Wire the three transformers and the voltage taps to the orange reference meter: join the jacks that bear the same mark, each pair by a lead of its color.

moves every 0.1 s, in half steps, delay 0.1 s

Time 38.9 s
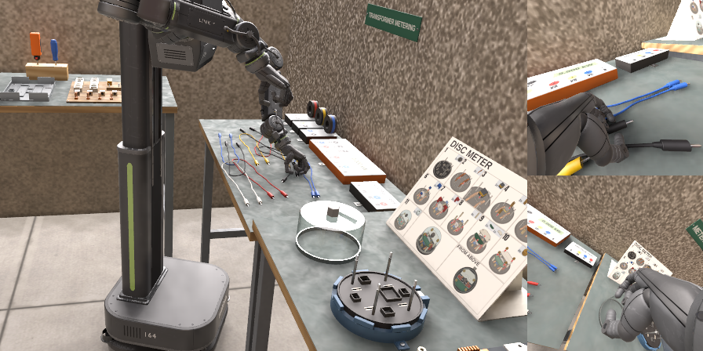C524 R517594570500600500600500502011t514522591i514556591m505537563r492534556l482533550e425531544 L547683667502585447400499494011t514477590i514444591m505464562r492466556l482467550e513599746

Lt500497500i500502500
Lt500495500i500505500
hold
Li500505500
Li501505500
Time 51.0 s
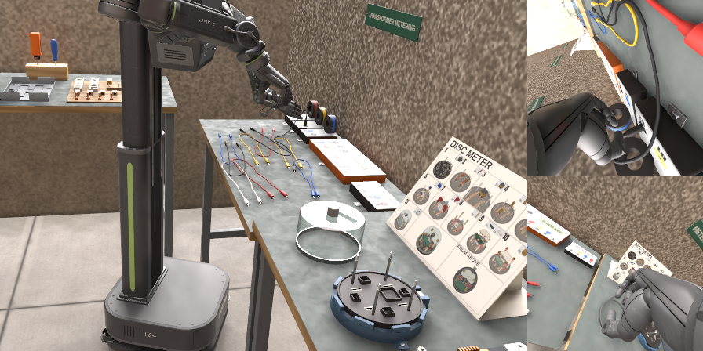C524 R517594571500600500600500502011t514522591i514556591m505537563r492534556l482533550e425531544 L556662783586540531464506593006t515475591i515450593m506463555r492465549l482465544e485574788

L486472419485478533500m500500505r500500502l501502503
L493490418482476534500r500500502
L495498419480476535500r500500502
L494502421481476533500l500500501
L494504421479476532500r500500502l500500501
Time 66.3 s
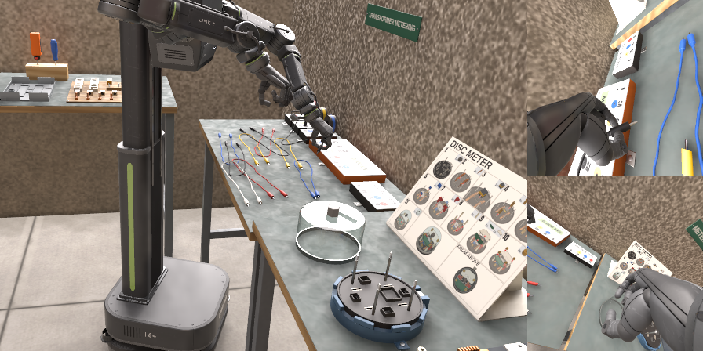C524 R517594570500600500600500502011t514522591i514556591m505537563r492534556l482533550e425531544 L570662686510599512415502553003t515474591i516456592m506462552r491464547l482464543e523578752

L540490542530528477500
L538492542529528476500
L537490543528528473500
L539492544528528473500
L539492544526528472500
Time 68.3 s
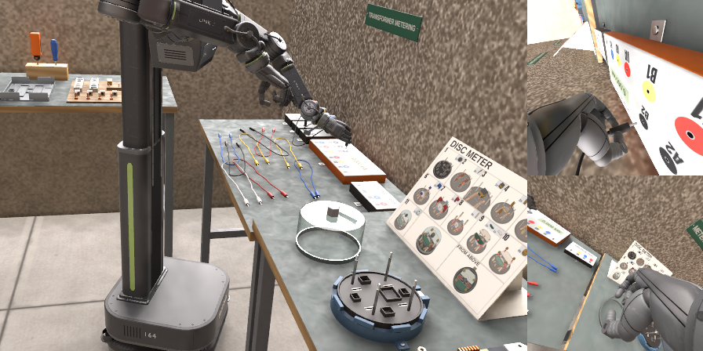C524 R517594570500600500600500502011t514522591i514556591m505537563r492534556l482533550e425531544 L600663715580553527466504594003t515474591i516456593m506462552r491464547l482464543e516586758

L497504501
L497508503
L497510503
L497508501
L497508501
L497508501
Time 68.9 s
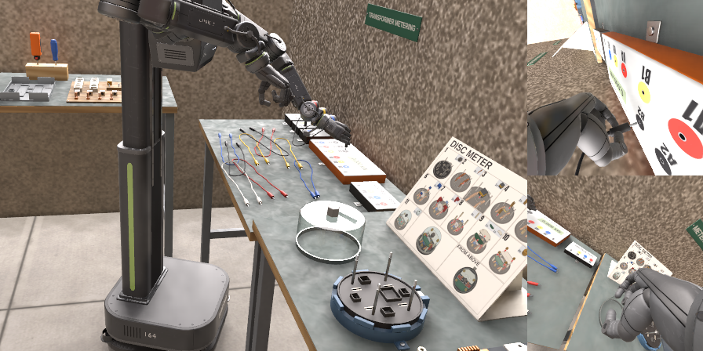C524 R517594570500600500600500502011t514522591i514556591m505537563r492534556l482533550e425531544 L599665715580553527466504594003t515474591i516456593m506462552r491464547l482464543e515588757

L497508501
L497508501e505502489
hold
hold
hold
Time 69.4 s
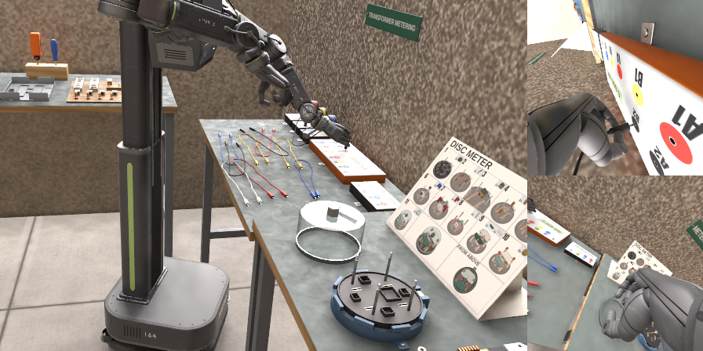C524 R517594570500600500600500502011t514522591i514556591m505537563r492534556l482533550e425531544 L599667715580553527466505594003t514474591i516456593m506462552r491464547l482464543e516588756

Lt502489495i503511493
L499500502t502488494i503512492
Lt503484491i504516488
L499502502501500498500t504476485i506522481m500501501r500500501
L498502504t505471479i507525474
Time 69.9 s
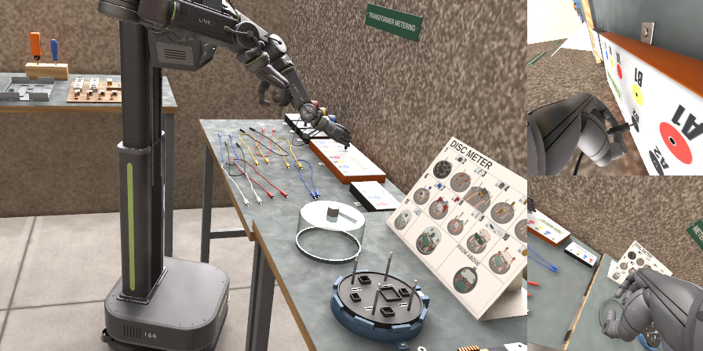C524 R517594570500600500600500502011t514522591i514556591m505537563r492534556l482533550e425531544 L599667715580553527466504594003t515474591i516456592m506462553r491464547l482464543e516588755

L497506503499500497500t505471478
L497508503496500498500t505471478i508526473r500500499
L497514501491500500500m500499499
L499518502483500503500i508527472
L498520504478500505500
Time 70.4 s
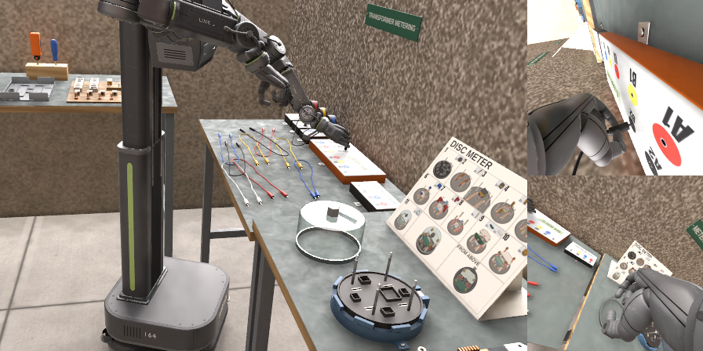C524 R517594570500600500600500502011t514522591i514556591m505537563r492534556l482533550e425531544 L599668715581553525466507594001t514472590i515455593m506462553r491464547l482464543e515590755

L498524504475500506500
L498524504482500505500
L499522502488500503500
hold
L500516500499500502500
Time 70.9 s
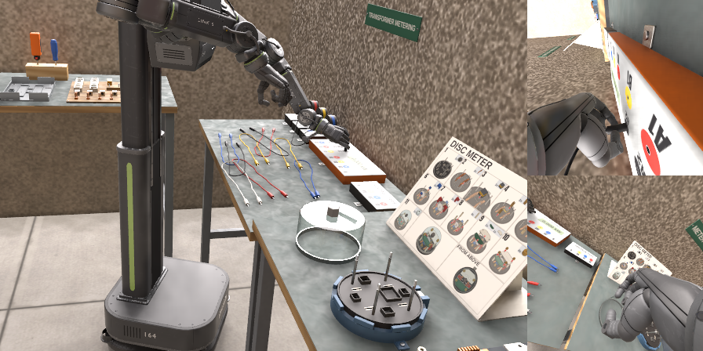C524 R516594570501600500600499502011t514522591i514556591m505537563r492534556l482533550e426531543 L599670716579558518465519592001t511471589i515453592m506462552r491464547l482464543e515592753

L501508498513500500500
L499498497524500496500
L499498497522500495500
hold
hold
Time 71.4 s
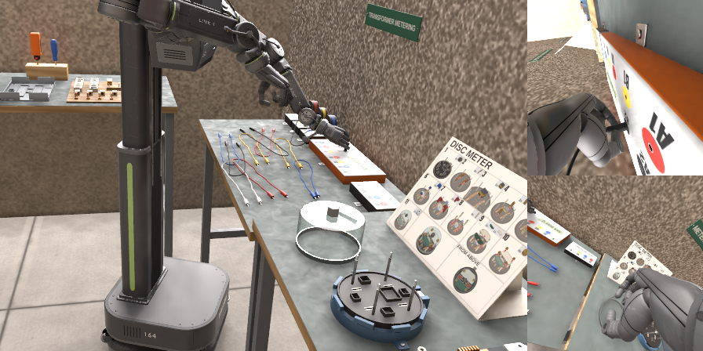C524 R517594570500600500600500502011t514522591i514556591m505537563r492534556l482533550e426531543 L599670716580554524465510593001t512471590i515453592m506462552r491464547l482464543e514592754

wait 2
L498498499t506475481i507528475r500499500
Lt505478485i506525480
L498496499t504482489i505522484m500500499r500499499l500500499
L498494499502500501500t504486492i504519488
L500492500t503490495i503514492
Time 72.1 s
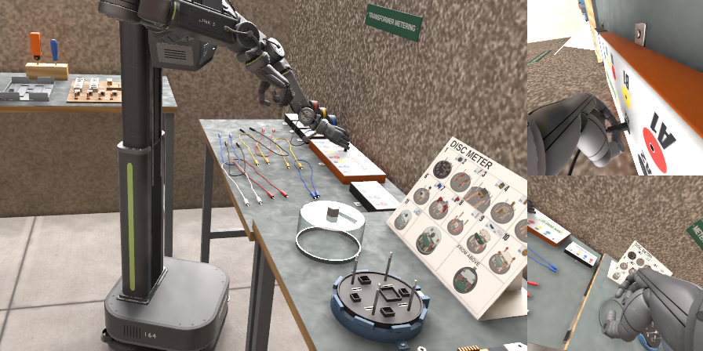C524 R517594570500600500600500502011t514522591i514556591m505537563r492534556l482533550e425531544 L599670715581554524465509593001t512472590i516454592m506462552r491464547l482464543e514592754

L499492502t502495497i501508496m500500499r500499499
Lt501497498i501506497m500500501r500500501l500500501
Lm500501503r500501502l501501502
Lm500501504r500502503l501501503
Lm500501504r500501503
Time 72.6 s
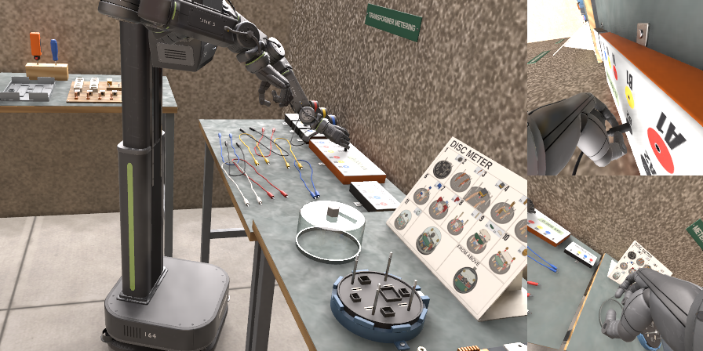C524 R517594570500600500600500502011t514522591i514556591m505537563r492534556l482533550e425531544 L599669715580554525465508593003t514474591i516455593m506462552r492464547l481465543e514591755

hold
L497494501t500496499i501504498r500500501
L486492498t500499499i500502499m500500499r500500499
L472484494t500501500i500499500l500500499
L457464489i500499500
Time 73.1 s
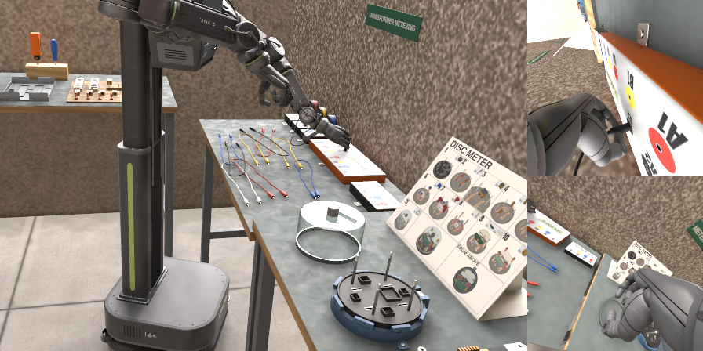C524 R517594570500600500600500502011t514522591i514556591m505537563r492534556l482533550e425531544 L599669715580554525465508593003t514475591i516455593m506463556r492465550l482465545e514591755

L443444490499502502500t500503500i500498500
L431434497495510511500t500505499i499491499m500500502r500500502l500501502
L422440508493518521500t500505500i499489499m500500505l501502503e473430578
L421458519492526532500t500502500i499492499r500503503l501502503
L424478527492528536500t500498500m500500505r500502503l501501502
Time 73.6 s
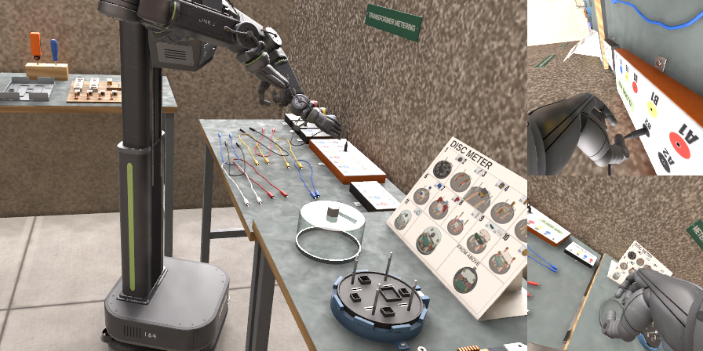C524 R517594570500600500600500502011t514522591i514556591m505537563r492534556l482533550e425531544 L587659714579558521469508595012t514479590i515447592m506463557r492465550l482467546e510582768

L429494529493530539500r500501503
L431500530493530539500r500500502l500500501
L432504533495530540500r500500502l500500501
L431506535499530541500l500500501
L431504537501530540500l500500501
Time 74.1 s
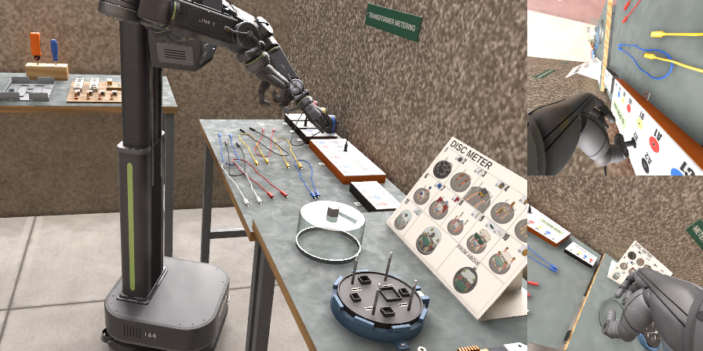C524 R517594570500600500600500502011t514522591i514556591m505537563r492534556l482533550e425531544 L571657719562578502488507599012t514478590i514444592m506463562r492467554l482468548e500576780

L430502532501530540500r500499501l500500501
L431504530501530540500
L432506528501530540500
L432508528504530539500
L432508528507528538500
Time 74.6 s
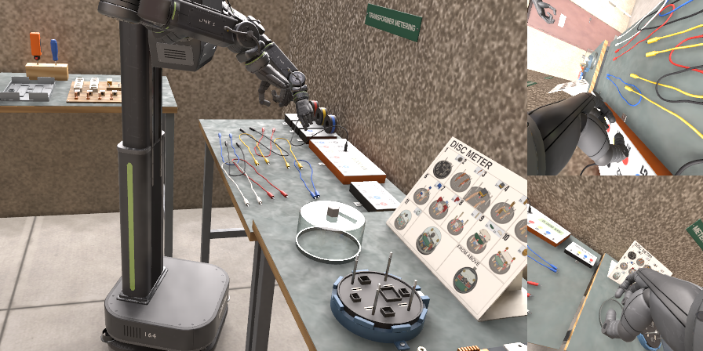C524 R517594570500600500600500502011t514522591i514556591m505537563r492534556l482533550e425531544 L556658725537593492508505600011t514477590i514444592m506463562r492466555l482468549e493576784

L432508528510528540500
L431508530512528541500
L434508529513530539500
L432510528515530540500
L432510528516528538500
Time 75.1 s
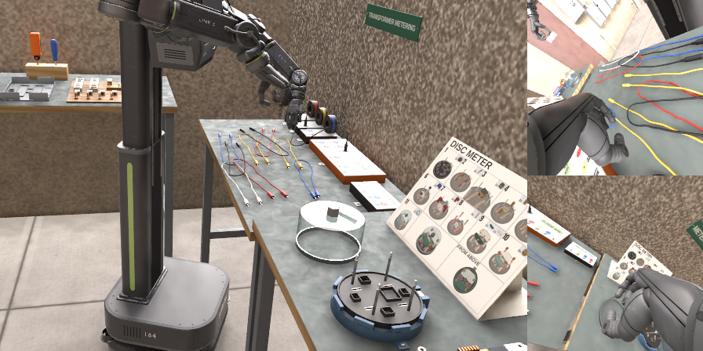C524 R517594570500600500600500502011t514522591i514556591m505537563r492534556l482533550e425531544 L541660731508600494528504596011t514477590i514444592m506463562r492466555l482468549e494574784

L430510528518528537500
L430510528518528537500
L431510526521528536500
L431510526524528535500
L429510525524528535500
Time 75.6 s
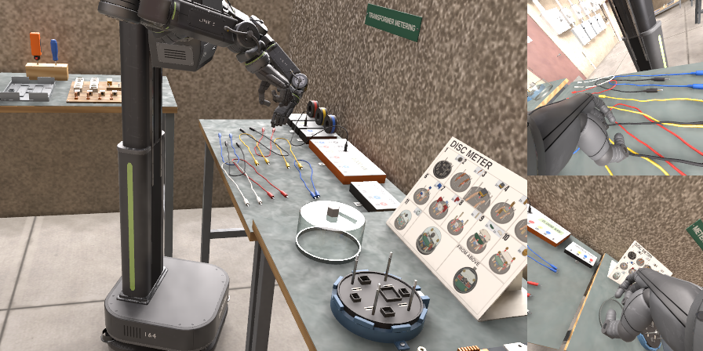C524 R517594570500600500600500502011t514522591i514556591m505537563r492534556l482533550e425531544 L526662738481598507547502588011t514477590i514444592m506463562r492466555l482468549e497575782

L429510525524528533500e525504483
L432512524525528531500e531498479
L442514522521524525500e534496478
L455514517518518519500e530500478
L472510509512510512500e520500485
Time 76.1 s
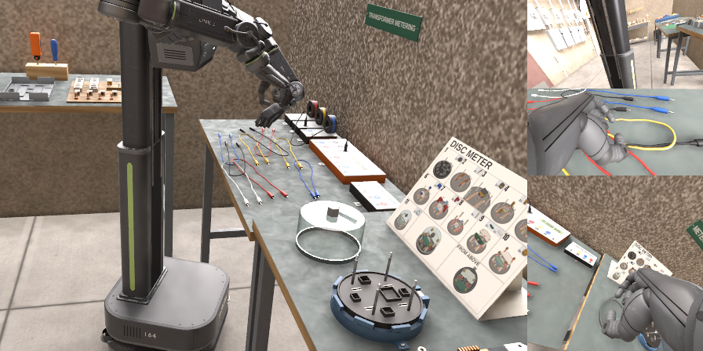C524 R517594570500600500600500502011t514522591i514556591m505537563r492534556l482533550e425531544 L511664743463588529563501577011t514477590i514444592m506463562r492466555l482468549e502576779

L487504505
hold
hold
hold
B498503498
